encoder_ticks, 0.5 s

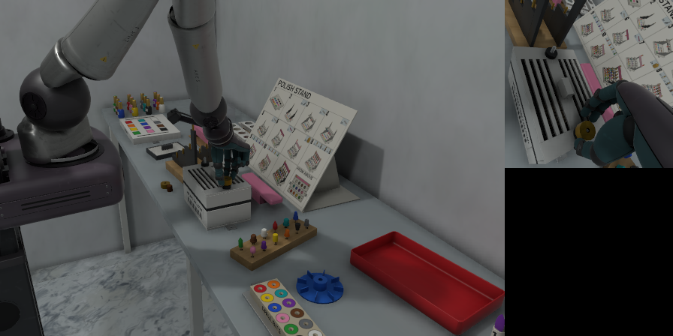R joints 47 46 46 132 5 -10 -61, 419 57 126, -1 1 -100, 78 62 0, 31, tips 15 24 125, 24 70 125, 6 70 125, -10 41 66, -22 39 59. Torso joints 749. Base. Camera -23 -860 599, 45 80 -40, 87 -49 1
2587,2574,2571,3546,2102,1938,1354,31,15,24,125,24,70,125,6,70,125,-10,41,66,-22,39,59,749,0,0,2048

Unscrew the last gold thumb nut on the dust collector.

2248,2553,2541,3559,2852,1397,1678,30,15,24,125,24,70,126,6,69,126,-10,41,65,-21,39,59,748,0,0,2048
